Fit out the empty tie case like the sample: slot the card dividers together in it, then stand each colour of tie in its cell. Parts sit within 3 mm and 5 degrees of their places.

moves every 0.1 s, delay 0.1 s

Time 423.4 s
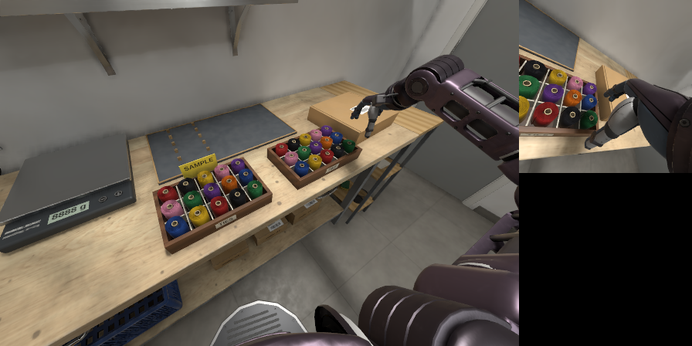C548 R577571366499600509491491599077t512494605i520584606m505584606r492534555l482533550e606548280

R495490489499490500500
R496493493500493500500
R497496496500496500500
hold
hold
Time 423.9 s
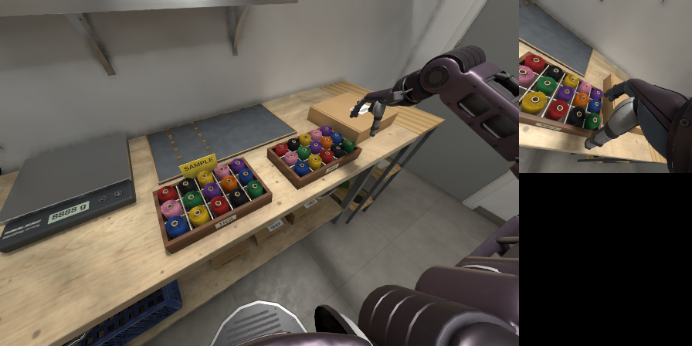C548 R575567362498600508477492597077t512494605i520584606m505584606r492534555l482533550e607548278

hold
R499500500
hold
R499501501
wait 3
R499504506500503500500t500512500i500489500m500489500
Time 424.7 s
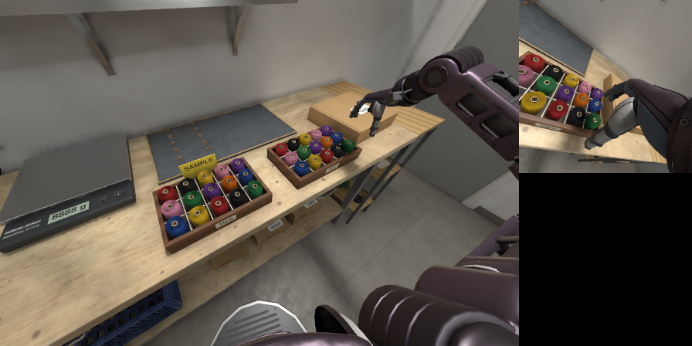C548 R576568362498600508477492597077t512494605i520584606m505584606r492534555l482533550e607548278

R499509515500507500500
R498516524500511500500t500506500i500496500m500499500
R498521531501514500500t500504500i500500499m500498500l500500499e488494520
R498523534501516500500t500501500i500498500m500497500l500499500
R499523536501517499500t500504500i500499500m500497500
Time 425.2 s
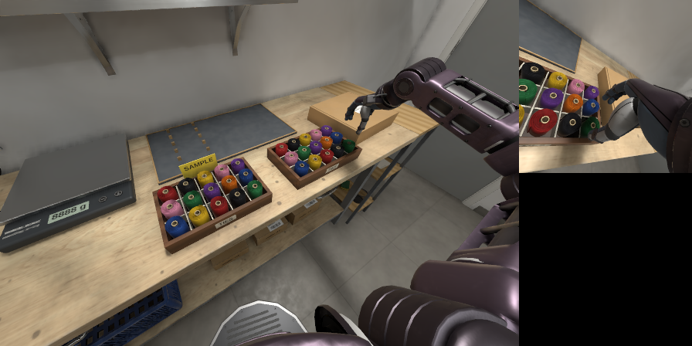C548 R575575374499600508495492600057t512505605i520575605m505576606r492534555l482533550e603546285

R499524535500517499500t501510499i500496500m500495499r500500498l500500498
R498523533501516500500t500501500i500499500m500499500r499500500l500501500
R498520526501512500500t500506499i500495499m500495499r500500499l500501499
R499517517501508499500t500495500i500501500m500501500r500500501l500500501
R500512507t500495500
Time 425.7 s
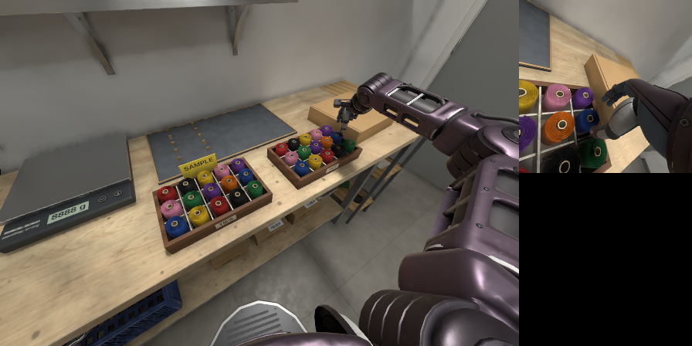C548 R575588391502600508521492597045t513512604i520570605m505570605r492534554l482533549e592546299

R500508501501502500500i500502500
R499505499
R499503499500500500500
R499501499
hold
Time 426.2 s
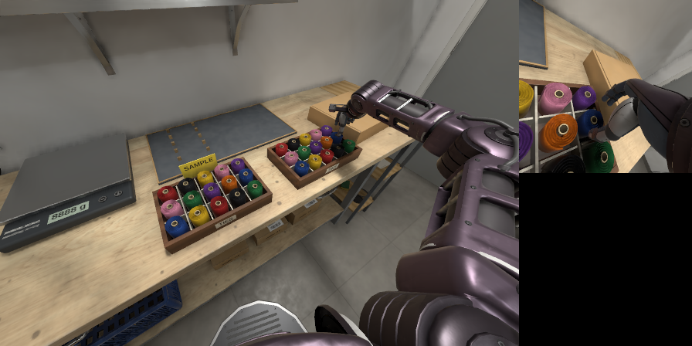C548 R575592392502600509524491597053t512506605i520572605m505572605r492534555l482533550e590547301

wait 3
R499499498
R499498497
hold
R500499499
hold
